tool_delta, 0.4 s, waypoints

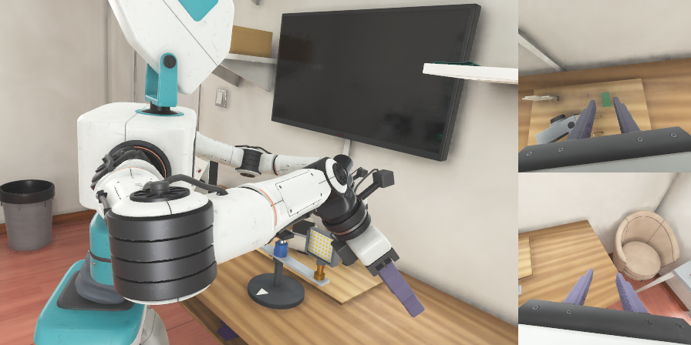R 278 346 575, 66 74 10, 15 0 -99, 54. L 333 486 1138, 30 91 29, 69 0 -73, 42. Base. Camera 600, 2 26 97, 100 -9 0

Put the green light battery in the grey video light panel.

R500500500 L498503532498500501500
